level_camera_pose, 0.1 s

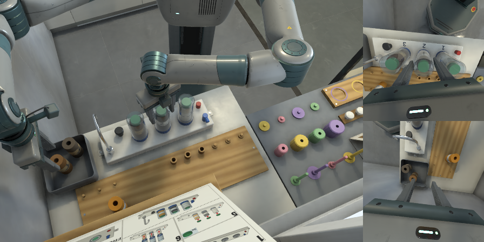R -345 722 230, 0 100 0, 37 0 -93, 55. L -57 834 421, 1 100 0, 81 -1 58, 67. Base. Camera 964, 1 90 43, 100 -1 0
R414680308500600500537500407055 L486708355501600500581499558067 B500500500

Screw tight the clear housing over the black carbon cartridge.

L486708355500600500580500560046
